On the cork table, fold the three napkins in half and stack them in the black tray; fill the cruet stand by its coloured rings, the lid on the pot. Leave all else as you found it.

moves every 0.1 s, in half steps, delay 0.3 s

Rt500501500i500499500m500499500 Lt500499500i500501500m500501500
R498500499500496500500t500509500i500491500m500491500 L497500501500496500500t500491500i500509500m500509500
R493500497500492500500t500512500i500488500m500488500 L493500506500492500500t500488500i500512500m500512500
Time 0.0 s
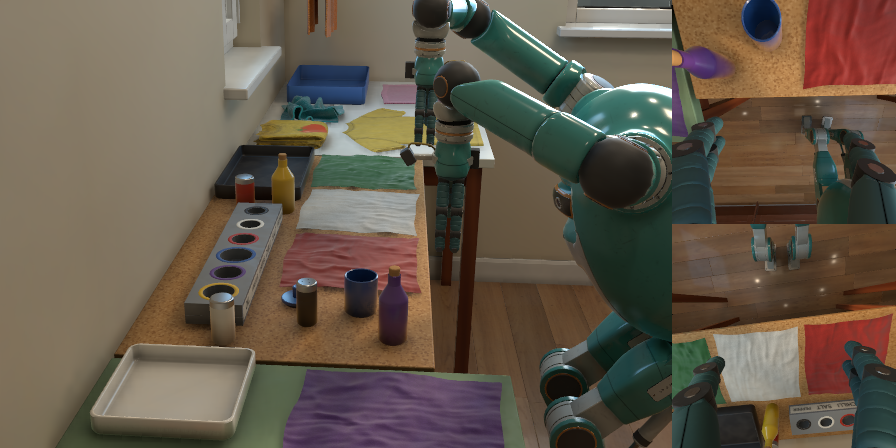C521 R544610656500600499484499401126t500425646i512574647m488574647e573565724 L543628569500600500517500599126t500575645i512426647m488426647e588586512

R487502494500486500500t500511500i500489500m500489500 L487500509500486500500t500489500i500511500m500511500
R483502494500480500500t500508499i500490499m500490499 L481500513500480500500t500492500i500511500m500511500
R479504492500476500500t500506500i500489500m500489500 L475502515500476500500t500493500i500511500m500511500
R478506490500472500500t500506500i500489500m500489500 L473502516500472500500t500494500i500511500m500511500
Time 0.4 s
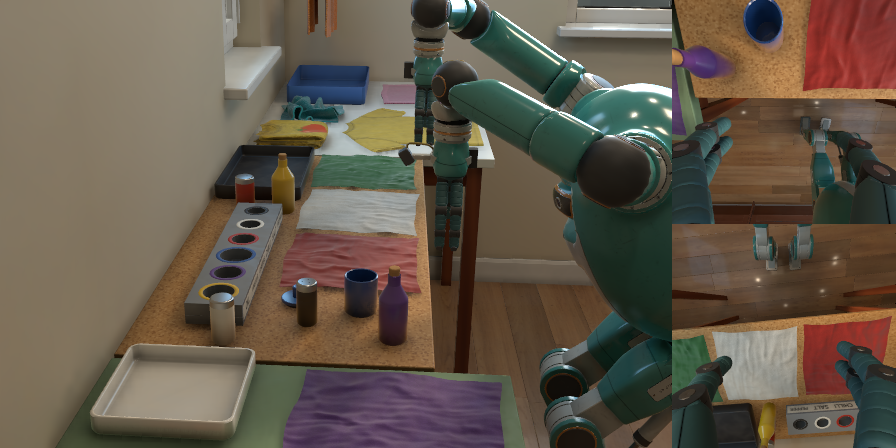C521 R543610656500600499488499401111t500435646i512563647m488563647e573565723 L542628569500600500512500599112t500565646i512436647m488436647e587586512

R477506489500470500500t500506500i500488500m500488500 L472502518500470500500t500494500i500511500m500511500
R476508491500470500500t500507500i500489500m500489500 L472502518500470500500t500494500i500511500m500511500
R476512491500470500500t500508500i500489500m500489500 L472504518500470500500t500493500i500511500m500511500
R477514489500470500500t500509500i500488500m500488500 L474504517500470500500t500492500i500511500m500511500
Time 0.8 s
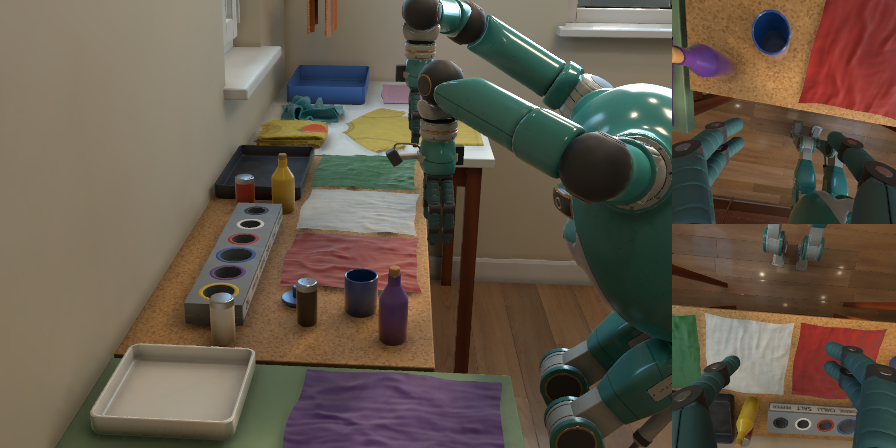C521 R538611654500600499507499400091t500443646i512551647m488551647e570568721 L537628573500600500493500600090t500556646i512449647m488449647e582585515

R477514487500470500500t500509500i500489500m500489500e491510482 L474504517500470500500t500491500i500512500m500512500
R477514489500470500500t500509500i500495500m500495500e492508483 L475504515502470501500t500491500i500505500m500505500
R478516490500470500500t500508500i500496500m500496500 L475504515501470503500t500491500i500505500m500505500
R478518490500470500500t500511500 L473506516499470502500t500490500
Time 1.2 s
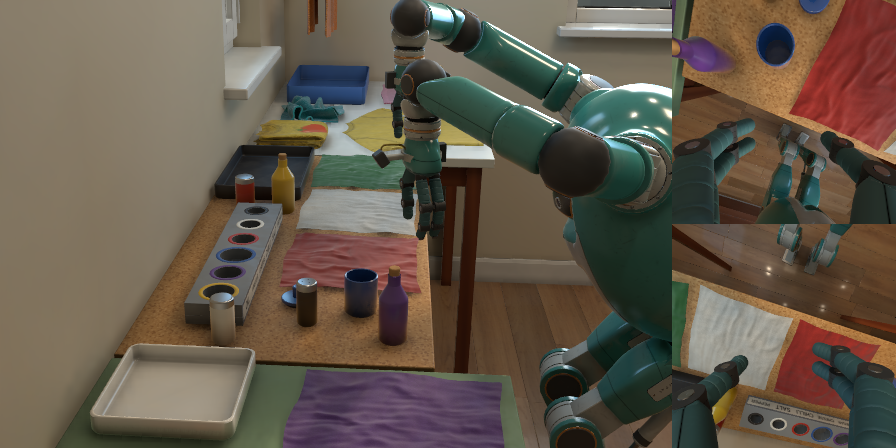C521 R533613652501600499530499405067t500453646i512537647m488537647e567571717 L531629577501600500471501596069t500548646i512462647m488462647e576584518

R477520487499470502500t500503499i500495499m500495499 L473506516500470500500t500498499i500504499m500504499
R477522489499470502500t500512497i500488497m500488497 L475506515500470500500t500488498i500511498m500511498
R479522488500470500500t500503499i500498499m500498499 L476508513500470500500t500497499i500502499m500502499e483492516
R479522488500472500500t500511498i500495499m500495499 L475508515500470500500t500489498i500506499m500506499
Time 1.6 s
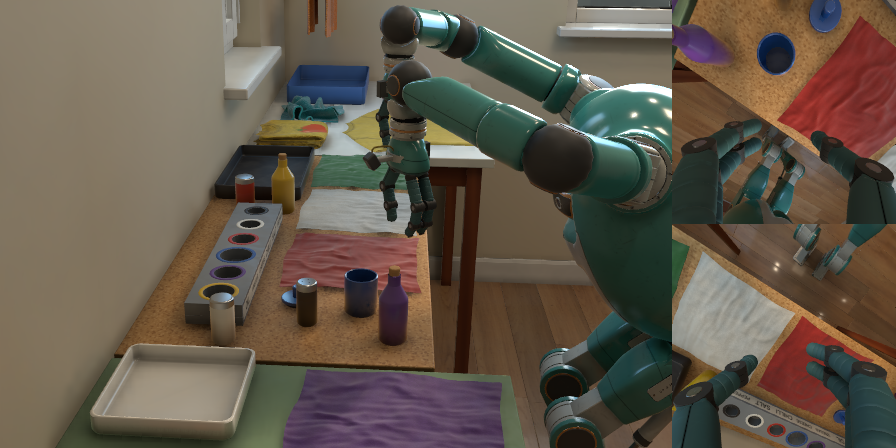C521 R528617650501600500551499414051t500464646i512532647m488532647e565574713 L525630580500600500450500586052t500537646i512468647m488468647e571584522

R479524488502470501500t500498501i500506501m500506501 L475508515500470500500t500501501i500495501m500495501
R477524487500470500500i500505501m500505501 L476510513500470500500
R479526488500470500500 L476510513502470501500
R479528488499470502500t500498501 L476510513502470501500
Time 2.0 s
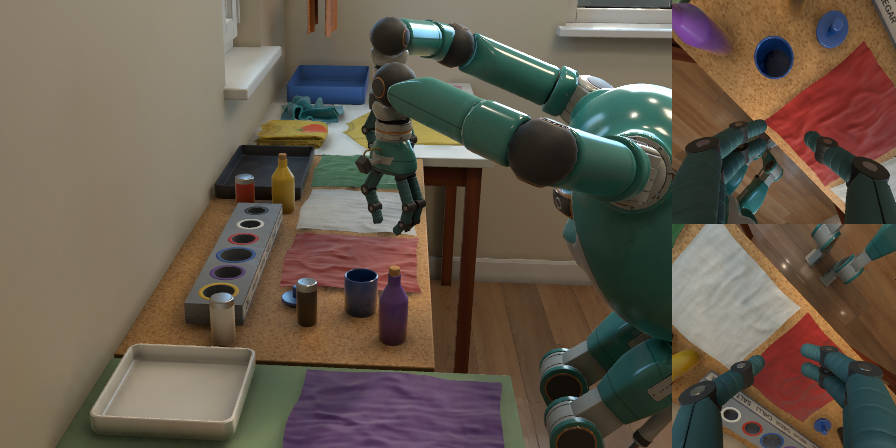C521 R523622647500600500569499427036t500472644i512526645m488526645e562578709 L520631583500600500431500573038t500529644i512474646m488474646e567583526

R479528488499470502500e494512484 L476510513500472500500
R479528488500472500500 L476512513500470500500
R480532486500470500500 L476516513499470502500
R479538488500470500500 L477522511499470502500
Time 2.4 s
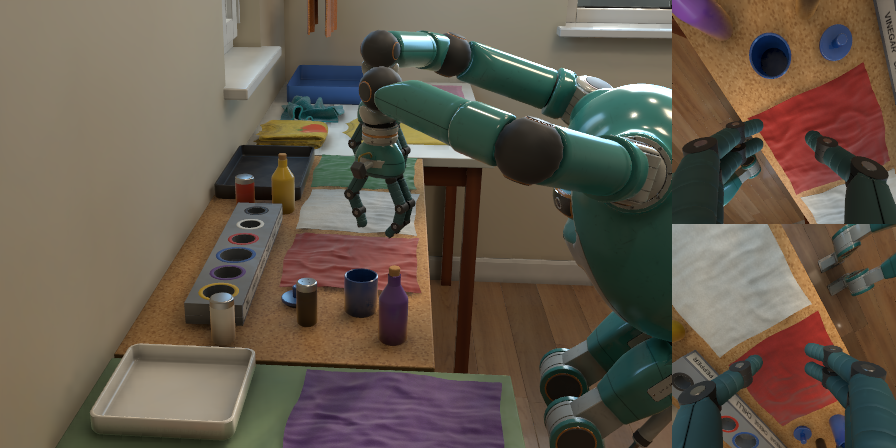C521 R518627644500600500584500445046t500468645i512530646m488530646e560582705 L515634586500600500417500555046t500532646i512469647m488469647e563583529

R479546488500470500500 L479532512500470500500
R480556486500470500500 L480544510500470500500
R482560487500472500500 L480550510500472500500
R484558488499474502500 L480548508500474500500
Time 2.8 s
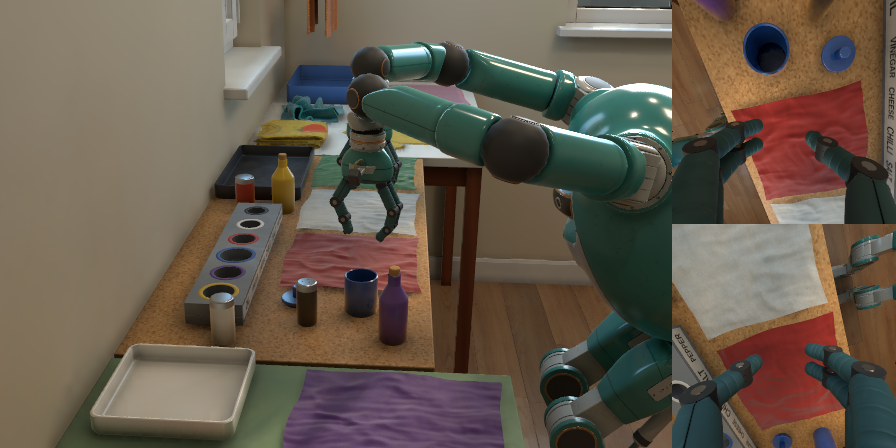C521 R513635642500600500594500465046t500468646i512531646m488531646e559586701 L510638589500600500406500535046t500532646i512469647m488469647e559584533

R487548490499480502500 L486542507500480500500
R490536493500484500500 L488532506500484500500
R495522496500490500500 L494518504502490501500
R498508499
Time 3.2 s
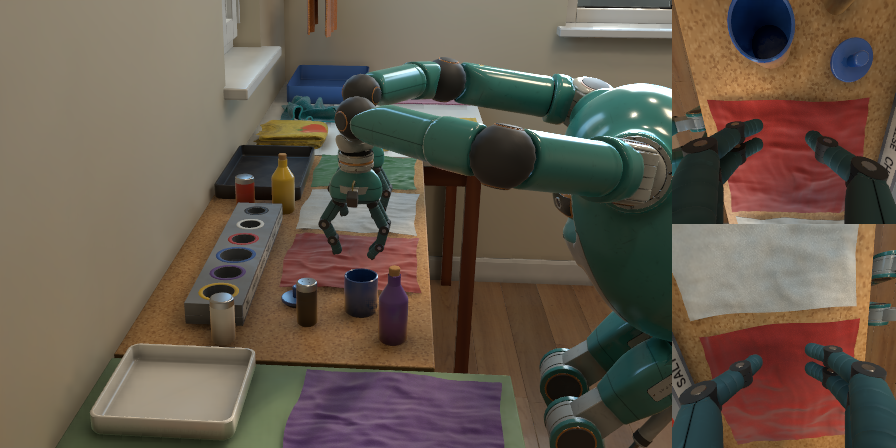C521 R510648639500600500599500485046t500468646i512531646m488531646e557594697 L505648591500600500401500515046t500532646i512469647m488469647e555587536

L500500500
L500500500
hold
R498502499 L500504500
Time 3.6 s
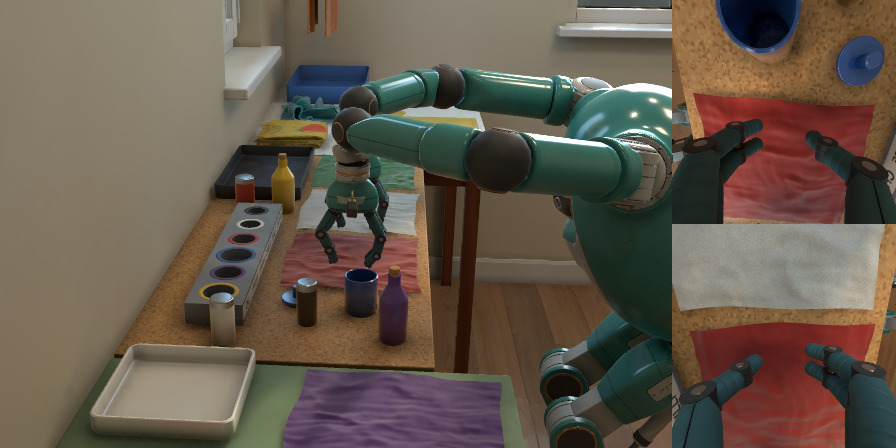C521 R508651638500600500600500491046t500468646i512531646m488531646e556598695 L504651592500600500400500509046t500532646i512469647m488469647e554589536

R498508499e501496498 L500506500
R498514499 L498512499
R498516499 L498518499
R500520500 L498522499
R498522499 L498520499
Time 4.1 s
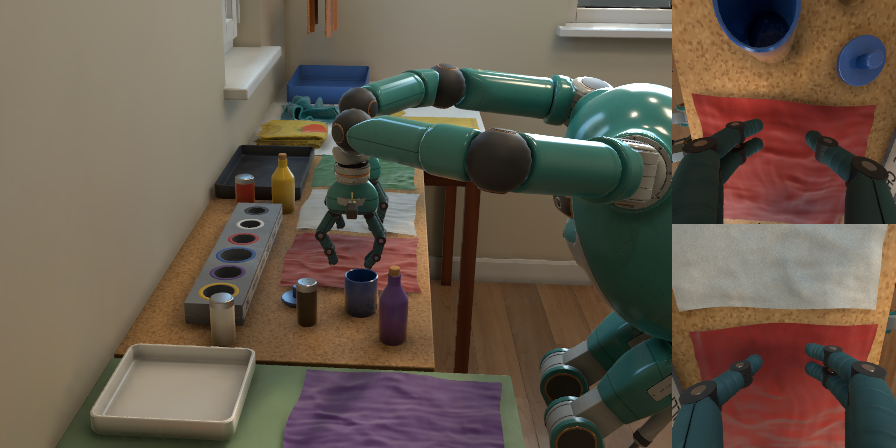C521 R508653638500600500600500491046t500468646i512531646m488531646e556597695 L504652592500600500400500509046t500532646i512469647m488469647e554589536

R498518499 L498518499
R498514499 L498514499
R500508500 L497508501
hold
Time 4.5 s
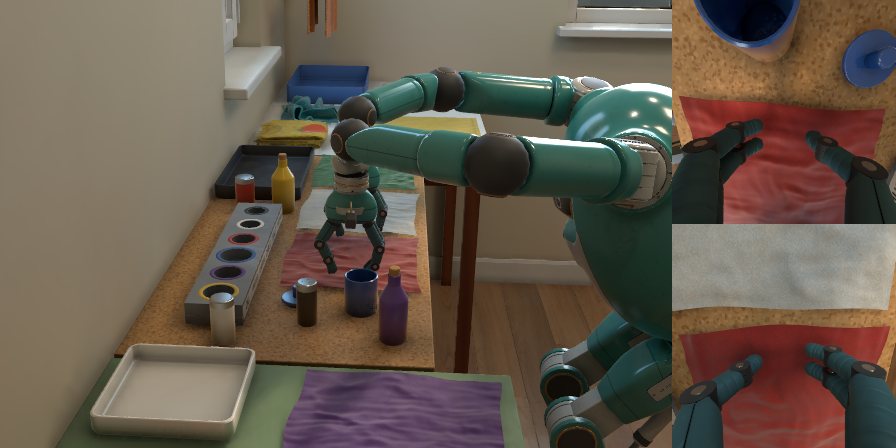C521 R508657638500600500600500491046t500468646i512531646m488531646e556599695 L504657591500600500400500509046t500532646i512469647m488469647e554591536

R499500502 L500500500
hold
hold
R500502500 L500502500
R500504500 L500504500
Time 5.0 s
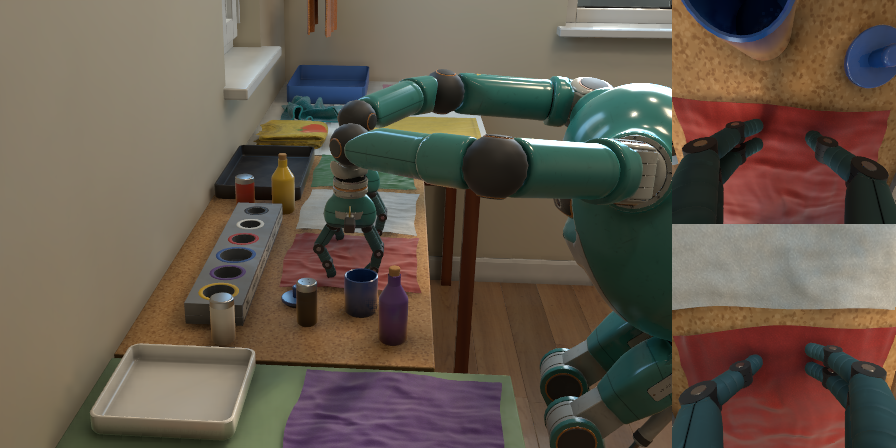C521 R508658638500600500600500491046t500468646i512531646m488531646e556600695 L503658591500600500400500509046t500532646i512469647m488469647e553592537

R500506500 L500506500
R500506500 L500506500
R500506500 L500506500
R500506500 L500506500
R500506500 L500506500
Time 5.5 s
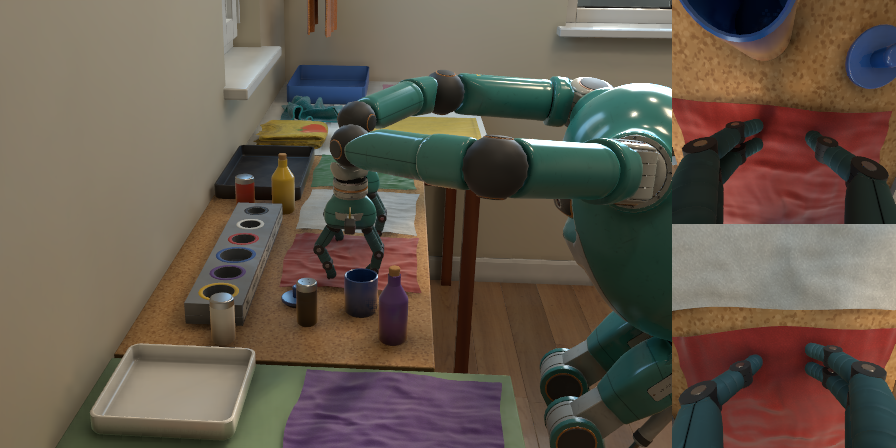C521 R508659638500600500600500491046t500468646i512531646m488531646e556601695 L503659591500600500400500509046t500532646i512469647m488469647e553592536

L500506500
L500506500
Rm500500501 L498506499
L498506499
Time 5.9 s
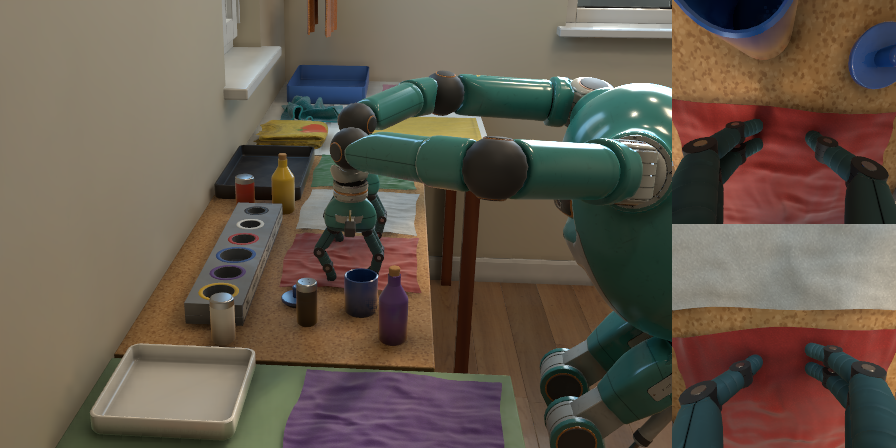C521 R508660638500600500600500491046t500468646i512531646m488531646e556601695 L504660591500600500400500509046t500532646i512469647m488469647e553592536

Ri500501501
Rm500501501
Rt500501500
R500508500i500499500m500500501 Lt500499500m500501500
Rt500505500i500495500m500495500 Lt500494500i500505500m500505500
R500506500
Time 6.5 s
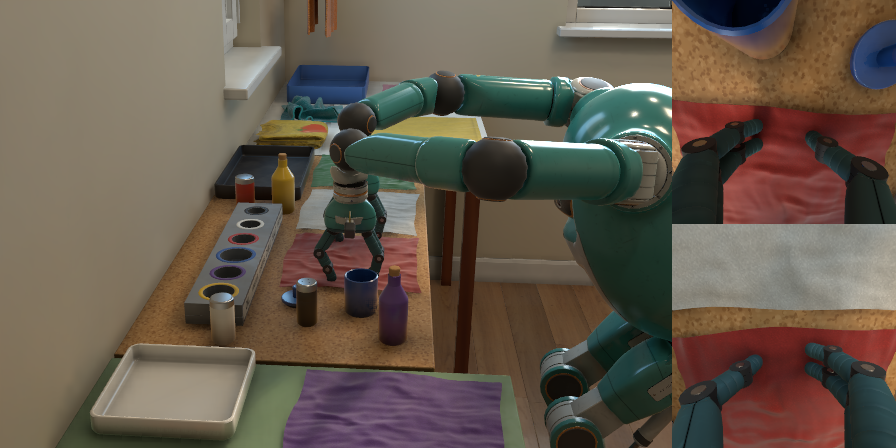C521 R508660638500600500600500491046t500468646i512531647m488530647e556601695 L504661591500600500400500509046t500532646i512469646m488469647e553593537

Rt500505500i500495500m500495500 Lt500494500m500505500
Rt500505500i500495500m500495500 L498506499t500494500i500505500m500505500
Rt500505500i500495500m500495500 Lt500494500m500505500
Rt500505500i500495500m500495500 Lt500494499i500505500m500505500
Rt500505500i500495500m500495500 Lt500494499i500504500m500505500
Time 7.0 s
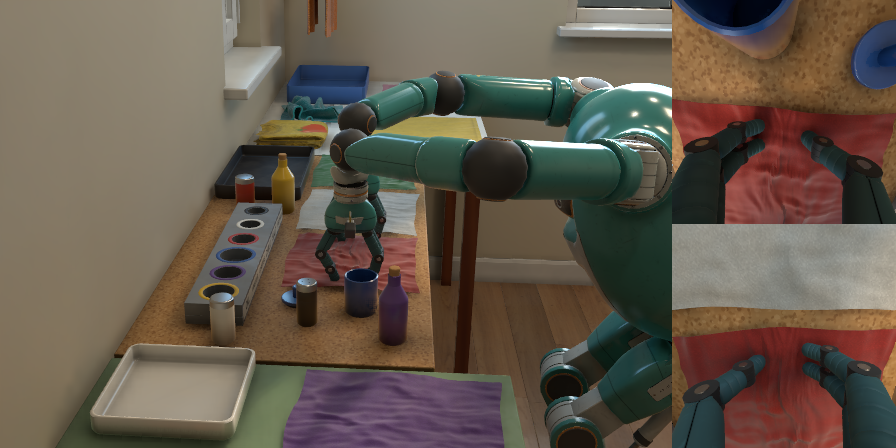C521 R508660638500600500600500491039t500471646i512527647m488527647e556601695 L504661591500600500400500509038t500527646i512472646m488472647e553593537

Rt500506500i500495500m500495500 Lt500494500i500504500m500505500
Rt500506500i500495500m500495500 Li500504500m500505500
Rt500506500i500495500m500495500 Lt500496500i500504500m500505500
Rt500506500i500495500m500495500 Lt500495500i500504500m500505500
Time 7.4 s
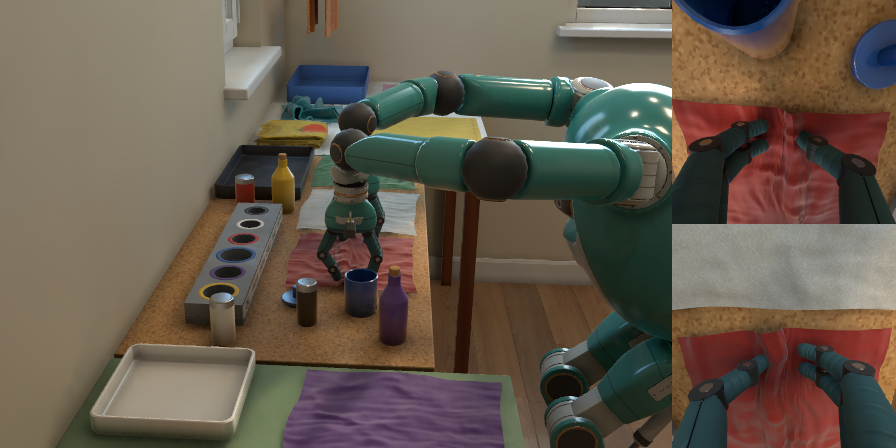C521 R508660638500600500600500491030t500476646i512522647m488523647e556601695 L504661592500600500400500509027t500520645i512476646m488477646e553593537

Rt500506500i500494500m500495500 Lt500495500i500504500m500505500
Rt500506500i500494500m500495500 Lt500495500i500504500m500505500
Rt500506500i500494500m500495500 L501506498498500499500t500494500i500504501m500505500
Rt500506500i500494500m500494500 L501506498t500494500i500504501m500505500
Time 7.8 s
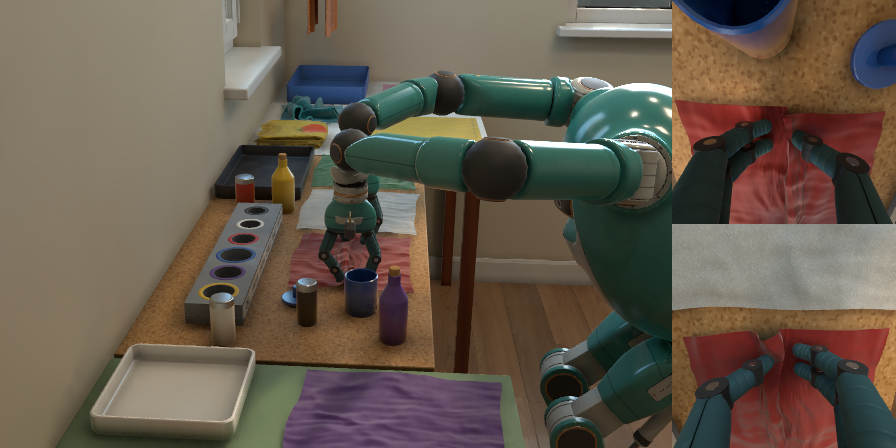C521 R507659638499600500600501491019t500481646i512517647m488517647e556601695 L504661592500600501400500509018t500516646i512479646m488481646e553593537

Rt500500499i500494500m500494500 Lt500494500i500505500m500505500
Ri500493499m500494500 Lt500494500i500505500m500505500
Ri500493499m500494500 Lt500494500i500506500m500505500
R500506500i500498499m500494500 Lt500494499i500505500m500505500
